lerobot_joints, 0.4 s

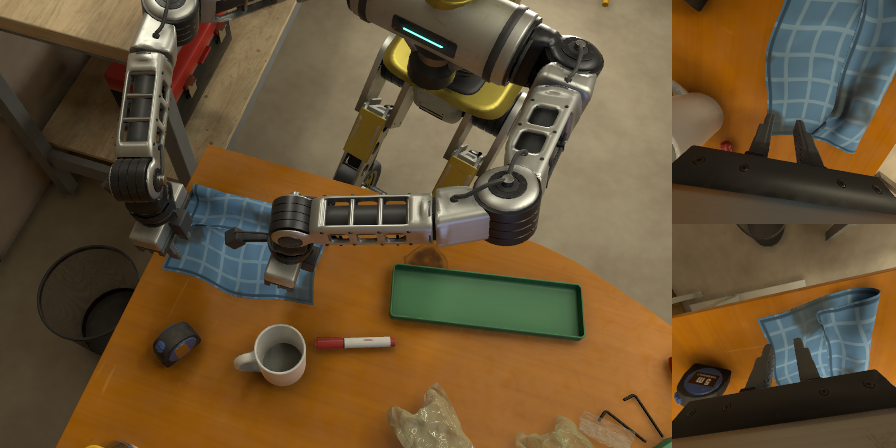R joints 97 28 -107 63 -73 80 -76, 563 -194 59, -4 8 -100, -95 -30 1, 28. L joints 98 9 -106 73 -76 74 -12, 504 -5 59, 2 -9 -100, -95 -30 1, 28. Torso joints 269. Base. Camera 798 260 1018, -39 -23 -89, -55 84 2
{"right_j1.pos": 96.9, "right_j2.pos": 28.4, "right_j3.pos": -107.2, "right_j4.pos": 62.7, "right_j5.pos": -72.8, "right_j6.pos": 80.0, "right_j7.pos": -75.9, "right_grip.pos": 25, "left_j1.pos": 98.3, "left_j2.pos": 9.2, "left_j3.pos": -106.1, "left_j4.pos": 72.5, "left_j5.pos": -76.1, "left_j6.pos": 73.7, "left_j7.pos": -11.8, "left_grip.pos": 26, "t1.pos": 268.9, "forward.pos": 0.0, "left.pos": 0.0, "turn_left.pos": 0.0}

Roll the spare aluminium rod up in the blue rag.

{"right_j1.pos": 95.2, "right_j2.pos": 22.6, "right_j3.pos": -106.3, "right_j4.pos": 52.0, "right_j5.pos": -72.3, "right_j6.pos": 81.4, "right_j7.pos": -80.4, "right_grip.pos": 25, "left_j1.pos": 97.1, "left_j2.pos": 7.8, "left_j3.pos": -105.7, "left_j4.pos": 65.6, "left_j5.pos": -75.6, "left_j6.pos": 74.9, "left_j7.pos": -17.1, "left_grip.pos": 26, "t1.pos": 269.0, "forward.pos": 0.1, "left.pos": 0.1, "turn_left.pos": 0.0}
